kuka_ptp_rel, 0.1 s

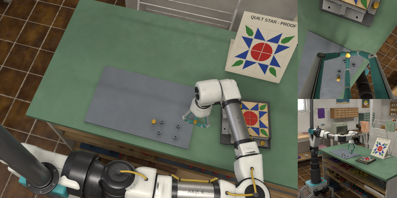R joints 71 85 -69 110 -92 90 29, 408 -409 84, 0 0 -100, -100 8 0, 12, tips 0 -11 198, 12 7 199, -11 7 199. Torso joints 325. Base. Camera -82 -333 1333, 39 10 -91, 25 -97 0

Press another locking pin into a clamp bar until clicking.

PTP_REL {A1 -0.46, A2 0.77, A3 0.20, A4 -2.96, A5 0.29, A6 -0.54, A7 -1.45}
GRIP(24.3)
